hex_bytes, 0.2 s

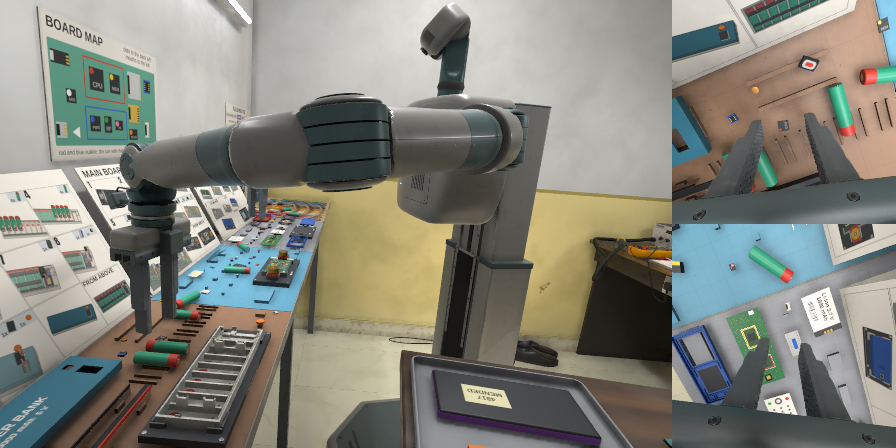R -249 255 1223, 0 100 0, -87 0 50, 34. L -286 315 586, 0 100 0, 27 0 96, 49. Base. Camera 352, 2 21 98, 100 -7 0

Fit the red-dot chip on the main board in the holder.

800800800800800800BB28007F77FF8008008009EE800800800
